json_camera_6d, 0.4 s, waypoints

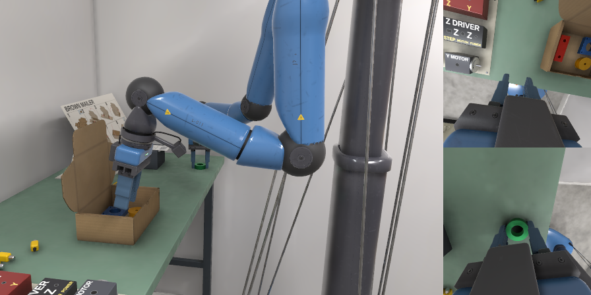R -86 68 1621, -4 93 37, 100 1 8, 44. L -202 108 851, -23 94 26, 13 -24 96, 35. Base. Camera 478, 3 -97 -24
{"right": {"position": [-0.086, 0.068, 1.621], "rotation": [-0.066, -0.372, 0.926, 0.997, 0.011, 0.075], "gripper": 0.044}, "left": {"position": [-0.202, 0.108, 0.851], "rotation": [-0.963, -0.260, 0.067, 0.131, -0.235, 0.963], "gripper": 0.035}, "base": [0.000, 0.000, 0.000]}

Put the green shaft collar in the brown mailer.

{"right": {"position": [-0.086, 0.057, 1.617], "rotation": [-0.066, -0.372, 0.926, 0.997, 0.011, 0.076], "gripper": 0.034}, "left": {"position": [-0.202, 0.108, 0.851], "rotation": [-0.963, -0.260, 0.067, 0.131, -0.236, 0.963], "gripper": 0.035}, "base": [0.000, 0.000, 0.000]}
